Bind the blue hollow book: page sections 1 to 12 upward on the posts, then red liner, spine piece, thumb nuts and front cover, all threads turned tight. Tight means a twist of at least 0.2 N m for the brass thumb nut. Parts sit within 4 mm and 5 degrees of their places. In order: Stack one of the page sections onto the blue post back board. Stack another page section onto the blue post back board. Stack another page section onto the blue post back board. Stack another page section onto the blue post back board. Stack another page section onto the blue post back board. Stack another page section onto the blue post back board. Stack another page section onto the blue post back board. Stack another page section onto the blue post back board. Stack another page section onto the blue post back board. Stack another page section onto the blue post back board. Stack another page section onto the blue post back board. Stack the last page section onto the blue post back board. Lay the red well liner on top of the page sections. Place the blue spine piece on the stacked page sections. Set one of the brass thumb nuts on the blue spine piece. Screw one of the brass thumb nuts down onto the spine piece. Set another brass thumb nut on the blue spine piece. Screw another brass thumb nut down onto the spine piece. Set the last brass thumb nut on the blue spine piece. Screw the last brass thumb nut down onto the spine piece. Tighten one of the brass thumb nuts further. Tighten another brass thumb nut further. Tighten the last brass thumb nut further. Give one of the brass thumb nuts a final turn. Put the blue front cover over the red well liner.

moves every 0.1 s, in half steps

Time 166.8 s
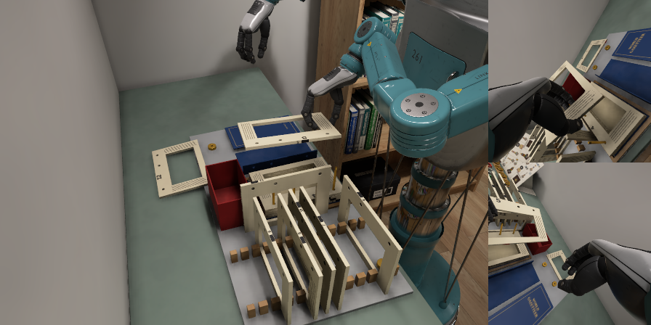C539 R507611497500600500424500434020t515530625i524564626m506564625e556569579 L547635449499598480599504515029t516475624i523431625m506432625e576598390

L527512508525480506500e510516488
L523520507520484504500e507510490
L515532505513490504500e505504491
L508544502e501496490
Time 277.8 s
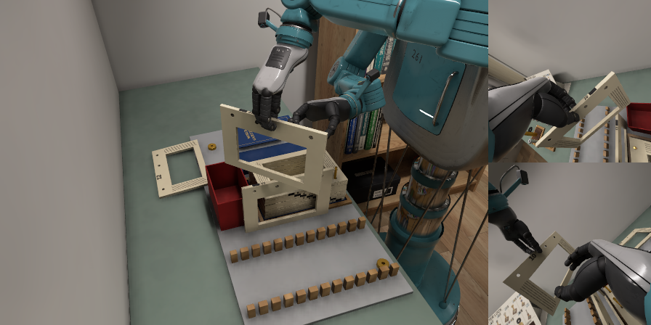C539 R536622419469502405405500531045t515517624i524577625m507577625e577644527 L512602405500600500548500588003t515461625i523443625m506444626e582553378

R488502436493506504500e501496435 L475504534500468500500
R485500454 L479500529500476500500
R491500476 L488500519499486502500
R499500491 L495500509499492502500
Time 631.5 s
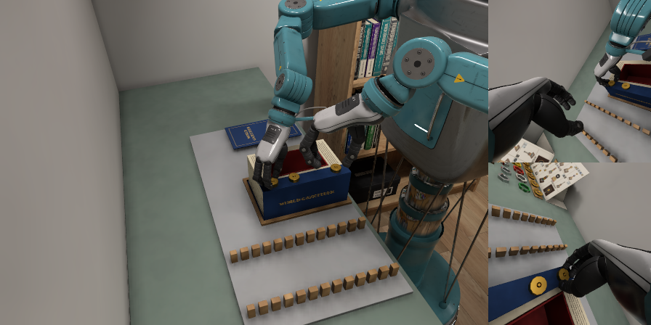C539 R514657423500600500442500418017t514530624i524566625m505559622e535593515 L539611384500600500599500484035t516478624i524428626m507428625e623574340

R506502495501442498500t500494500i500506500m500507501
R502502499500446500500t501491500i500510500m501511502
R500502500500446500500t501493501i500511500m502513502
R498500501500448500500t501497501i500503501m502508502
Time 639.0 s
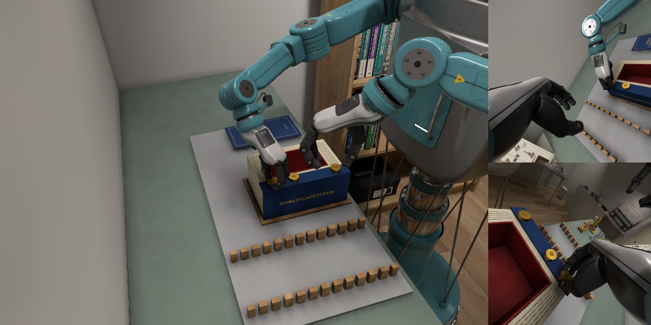C539 R515657423501600500557500418016t515531624i523561624m506563624e542601494 L539611384500600500599500484035t516478624i524428626m507428625e623574340

R498502499501528502500t503529488i498486495m499489496e477498547
R498502499500554500500t504530487m499488495
R500502500498552499500t505531487
R498502499498528499500t507532486i497486494m500487494
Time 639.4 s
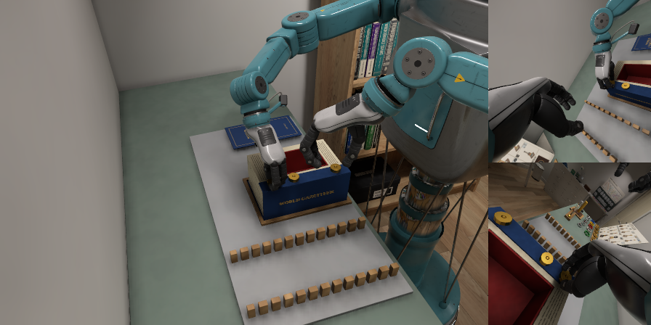C539 R515657423500600500530500405015t511532623i525560624m505563624e538601507 L539611384500600500599500484035t516478624i524428626m507428625e623574340

hold
hold
Rt510531486
R499500498502516501500
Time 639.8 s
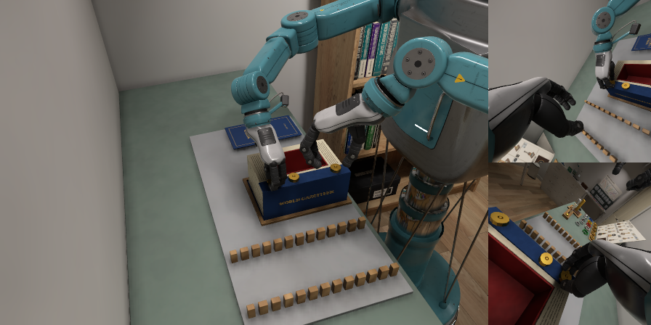C539 R515657423500600500528500404015t511532623i525560624m506563624e537601508 L539611384500600500599500484035t516478624i524428626m507428625e623574340

R499500498502542501500
R499500498500546500500t512531486i496486495
R496500499498526499500
Rt515531486m499486494
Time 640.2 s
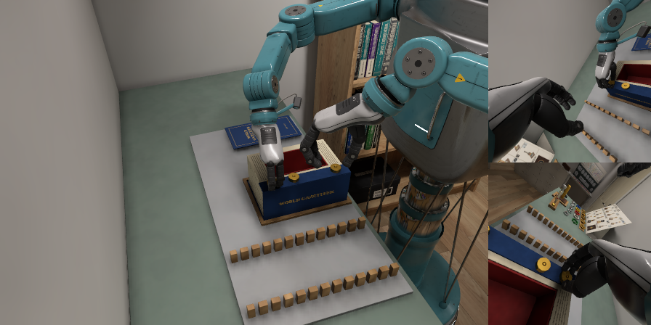C539 R515657423501600500506500400014t508532623i524559624m506564624e536598513 L539611384500600500599500484035t516478624i524428626m507428625e623574340

hold
Rt516532485
R494500498502518501500e497482503
R494502498502544501500t517532485i497486494
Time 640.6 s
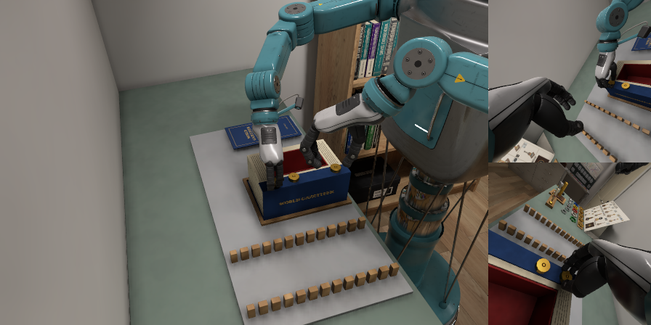C539 R515657423501600500497500400014t509532623i524559624m505564624e535597513 L539611384500600500599500484035t516478624i524428626m507428625e623574340

R494500498499546502500
R494500498498528501500
R496500499500510500500
Rt517532485i495485494
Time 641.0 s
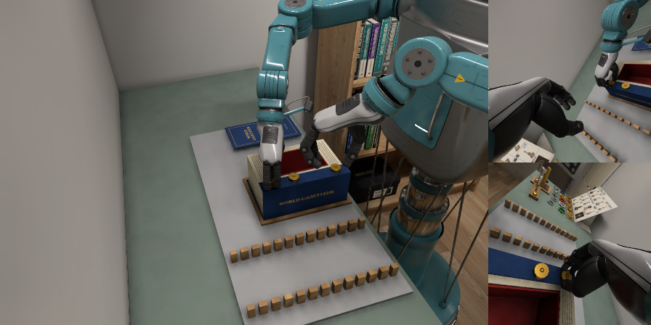C539 R515657423500600500481500402014t511532623i525559624m505564624e535593515 L539611384500600500599500484035t516478624i524428626m507428625e623574340

hold
Rt509517494i498492497m500492497
R494502498t499501500i501499500m501500500
Rt499500500i501500500m500501500
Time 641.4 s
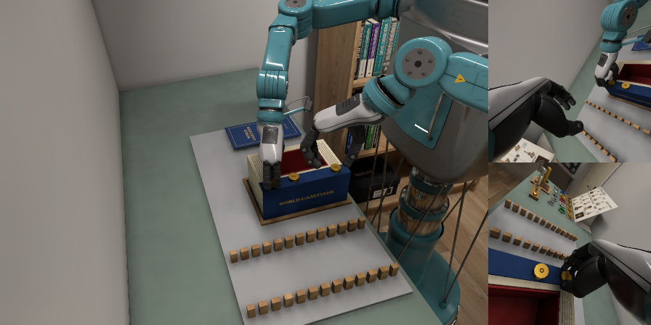C539 R515657423500600500481500402017t511530624i525560624m506564625e535593515 L539611384500600500599500484035t516478624i524428626m507428625e623574340

Rt499500500i500502500m500502500
Rt500500499i500503500m500502500
Rt500499499i500504500m500503500
Rt502492500i500510501m500509501
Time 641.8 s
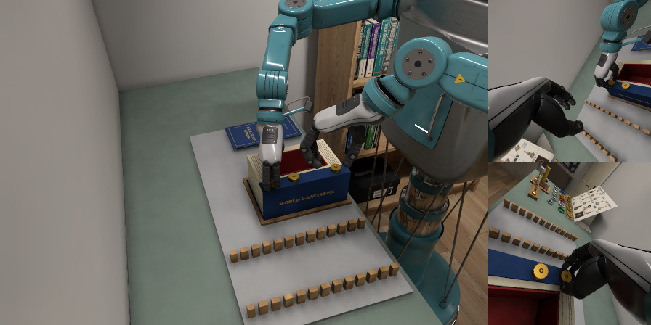C539 R515657423500600500481500402021t510528623i525563624m506567624e535593515 L539611384500600500599500484035t516478624i524428626m507428625e623574340

Rt504491501i500512501m500511501
Rt504494501i498511501m501511501
Ri498503501m501509501
Ri499499500m501507500
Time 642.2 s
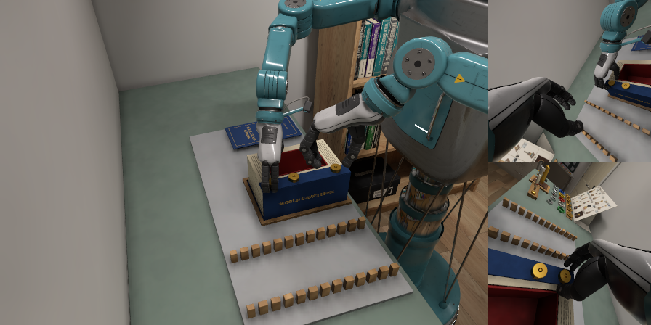C539 R514657423500600500480500402039t514521624i524574626m506576625e535593515 L539611384500600500599500484035t516478624i524428626m507428625e623574340

R500500500m501505501
R500492500
R501478498t501501500m500496500
R502474501500498500500m500493500
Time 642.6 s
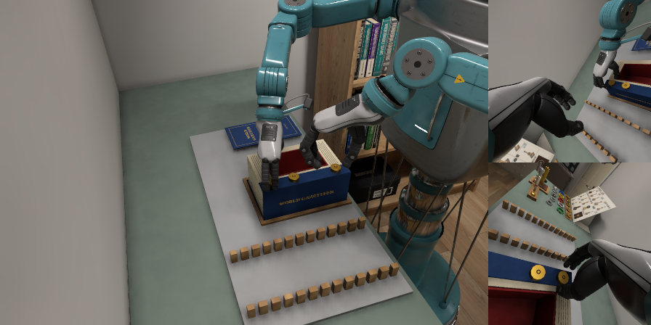C539 R515654423500600500480500402038t515521624i524572625m507578625e535592515 L539611384500600500599500484035t516478624i524428626m507428625e623574340

R504480501500494500500m499493500
R506488502500484500500
R508494502500474500500m500498500
R511500503500466500500
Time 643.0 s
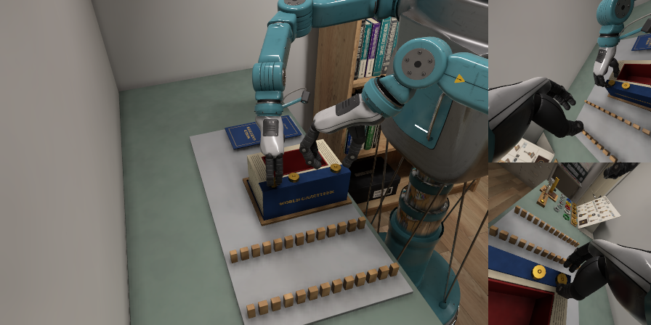C539 R516652423500600500495500400035t515522624i524572625m506572625e534592516 L539611384500600500599500484035t516478624i524428626m507428625e623574340

R513500504500464500500e502512494
R513500504500464500500
R513500504500464500500
R516500503500462500500
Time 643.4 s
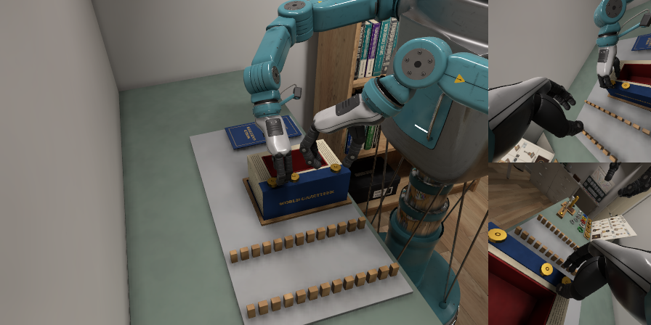C539 R519652424500600500518500402035t515522624i524572625m507572625e535596514 L539611384500600500599500484035t516478624i524428626m507428625e623574340

R516500503500462500500
R513502504500464500500
R513500504500464500500
R513500504500462500500
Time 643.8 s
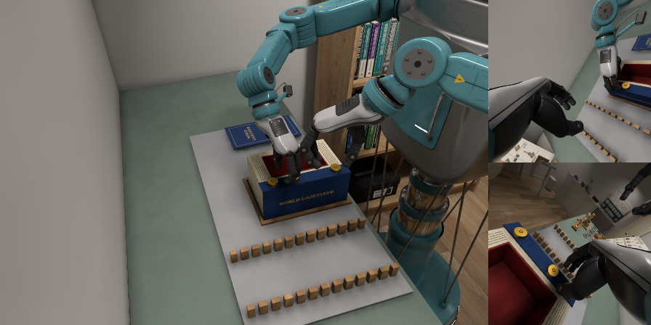C539 R522652425500600499547500412035t515522624i524572625m507572625e536598510 L539611384500600500599500484035t516478624i524428626m507428625e623574340

R513500504502462501500
R513500504502464501500
R515500505500464500500
R515500505500464500500e508492467
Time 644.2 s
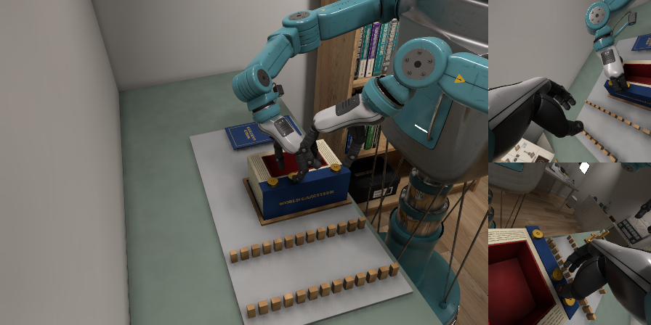C539 R525652426500600499570499428035t515522624i524572625m507572625e538599504 L539611384500600500599500484035t516478624i524428626m507428625e623574340

R513500504500464500500
R512500502500470500500
R508504502502478501500
R504506501502488501500
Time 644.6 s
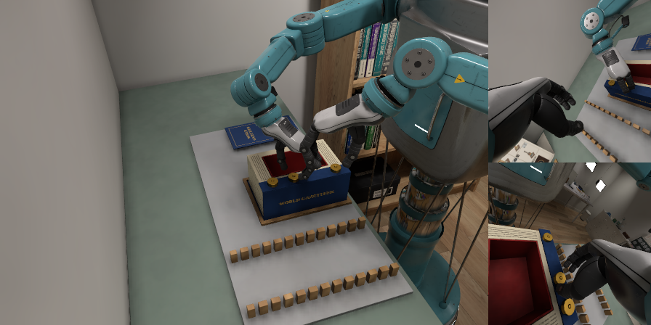C539 R527652426500600500582500442035t515522624i524572625m507572625e540598498 L539611384500600500599500484035t516478624i524428626m507428625e623574340

R502506501
hold
R498502499500500500500
hold
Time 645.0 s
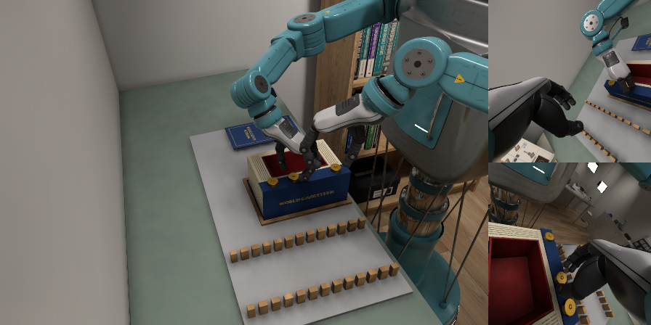C539 R527653426500600500583500444035t515522624i524572625m507572625e541599497 L539611384500600500599500484035t516478624i524428626m507428625e623574340

R500500500
hold
hold
hold
R501502498
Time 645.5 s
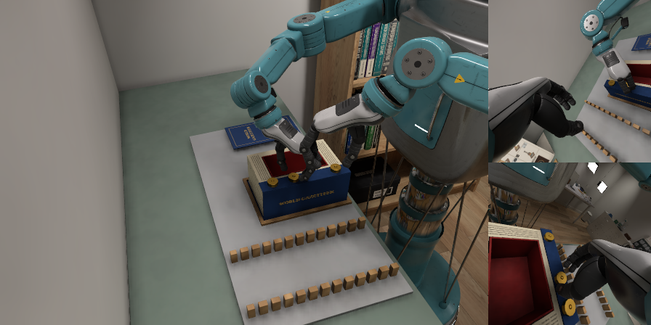C539 R527653426500600500583500444035t515522624i524572625m507572625e541599497 L539611384500600500599500484035t516478624i524428626m507428625e623574340

R502506499
R502510499
R502512501
R500514500
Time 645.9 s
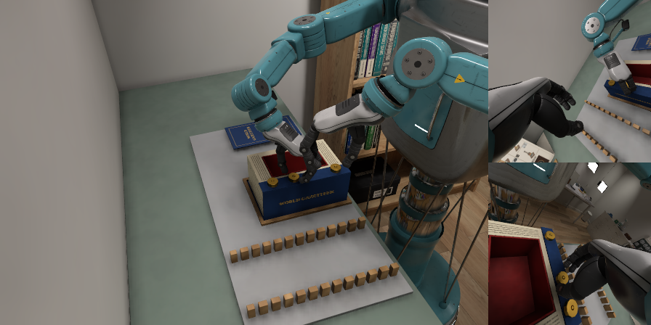C539 R528655426500600500583500444035t515522624i524572625m507572625e541600497 L539611384500600500599500484035t516478624i524428626m507428625e623574340

R500514500
hold
hold
R500500500t500502500i500498500m500497500
Rt500507500i500492500m500491500
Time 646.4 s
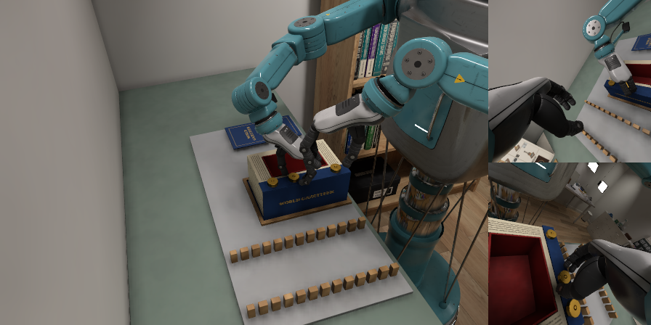C539 R528657426500600500583500444035t515522624i524572625m507572625e541601497 L539611384500600500599500484035t516478624i524428626m507428625e623574340

Rt500511500i500488500m500488500
Rt500510500i500489500m500492500
Rt500498500i500495500m500494500
Rt501506498i499497499m499496498
Rt502520493i498491496m499490495
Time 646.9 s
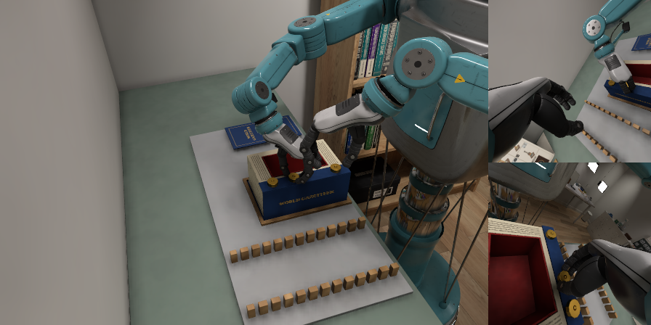C539 R528656426500600500583500444020t515527624i524561626m507561626e541601497 L539611384500600500599500484035t516478624i524428626m507428625e623574340

Rt504533487i497486494m499486492
Rt504535485i497484493m499485492
Ri497483493m499484492
hold
hold
Rt506534485
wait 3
